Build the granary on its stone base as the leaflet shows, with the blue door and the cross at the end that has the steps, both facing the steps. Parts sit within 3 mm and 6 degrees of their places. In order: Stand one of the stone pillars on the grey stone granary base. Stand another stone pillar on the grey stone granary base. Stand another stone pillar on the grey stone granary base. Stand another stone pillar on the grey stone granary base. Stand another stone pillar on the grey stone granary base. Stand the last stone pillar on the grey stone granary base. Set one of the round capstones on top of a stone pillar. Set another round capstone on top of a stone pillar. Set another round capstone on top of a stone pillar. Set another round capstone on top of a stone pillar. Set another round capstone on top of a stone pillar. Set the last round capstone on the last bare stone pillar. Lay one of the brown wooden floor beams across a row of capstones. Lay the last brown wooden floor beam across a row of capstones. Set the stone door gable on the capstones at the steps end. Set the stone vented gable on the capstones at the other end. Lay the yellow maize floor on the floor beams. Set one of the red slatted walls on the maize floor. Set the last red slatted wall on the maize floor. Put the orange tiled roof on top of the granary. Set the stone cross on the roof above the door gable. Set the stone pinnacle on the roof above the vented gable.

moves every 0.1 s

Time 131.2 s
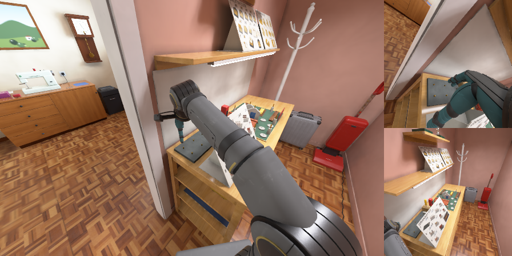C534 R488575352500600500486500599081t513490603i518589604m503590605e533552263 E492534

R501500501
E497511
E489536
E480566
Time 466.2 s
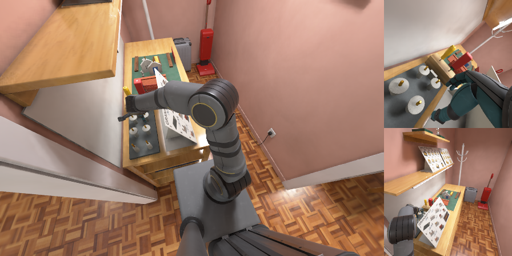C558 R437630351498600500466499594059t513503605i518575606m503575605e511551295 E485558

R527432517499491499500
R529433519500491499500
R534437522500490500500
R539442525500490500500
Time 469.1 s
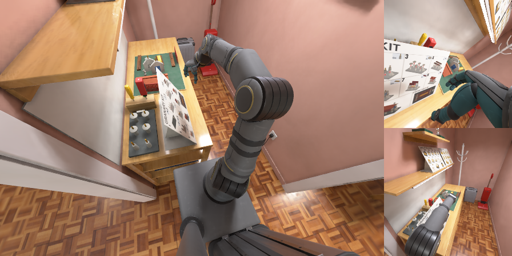C558 R498605390500600500436500577059t513503605i518575606m503575605e538549297 E485558

B500458546
B501450555
B501444562
B501439568
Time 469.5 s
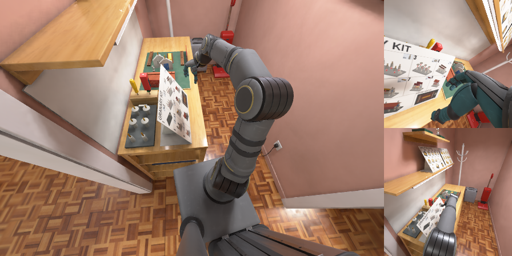C558 R498605390500600499436500577059t513503605i518575606m503575605e538549298 E485558

B501434573
B501430577
B502428580
B502427581
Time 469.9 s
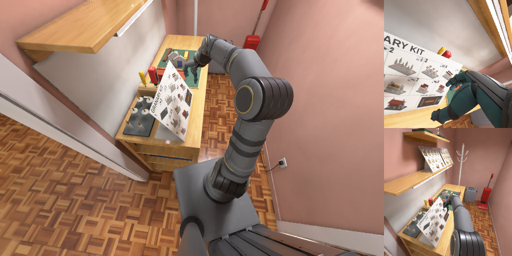C558 R498605390499600500436500577059t513503605i518575606m503575605e536549297 E485558

B502427580
B502429578
B502432575
B502436571
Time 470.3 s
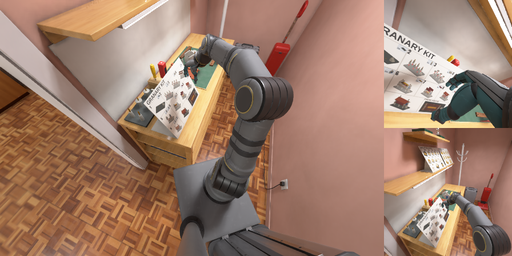C558 R497605390499600500436500577059t513503605i518575606m503575605e535549297 E485558

B501441566
B501447559
B500454551
B500462542
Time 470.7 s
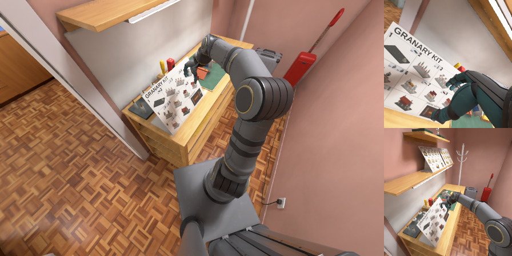C558 R497605390499600499436500577059t513503605i518575606m503575605e535549297 E485558

B500471533
B500480523
B499489512
B500495504
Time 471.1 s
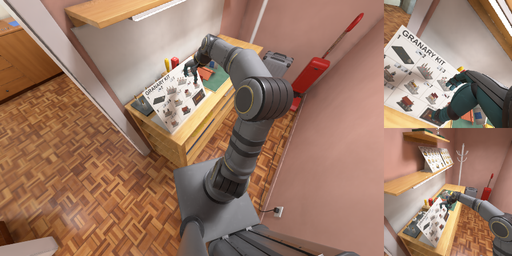C559 R497606390499600499436500577059t513503605i518575606m503575605e536549297 E485558

B502495502
B504491504
B506486507
B509480509
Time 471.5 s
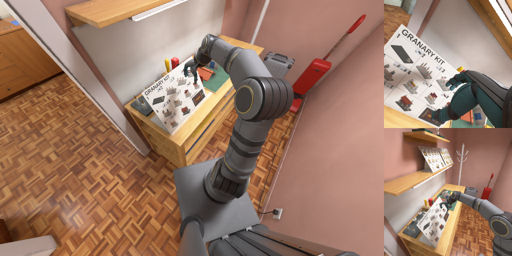C558 R498605390500600500436500577059t513503605i518575606m503575605e536549297 E485558

B511475511
B513470514
B515465517
B517461519
